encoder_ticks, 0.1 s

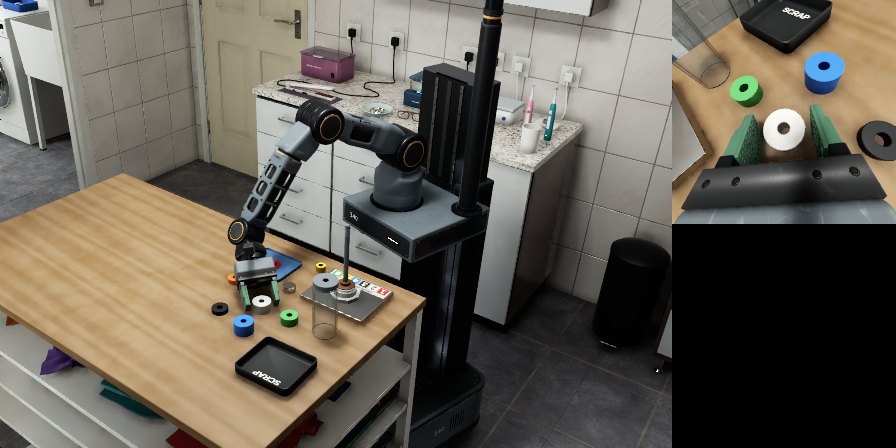R joints 1 58 87 85 55 42, 623 141 24, 29 81 -50, 94 -35 -1, 60. Torso joints 551. Base. Camera 1338 1299 1001, -55 -68 -49, -79 62 3
2063,2704,3039,3021,2676,2530,60,551,0,0,2048

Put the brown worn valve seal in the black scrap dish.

2063,2704,3039,3021,2677,2530,65,551,0,0,2048
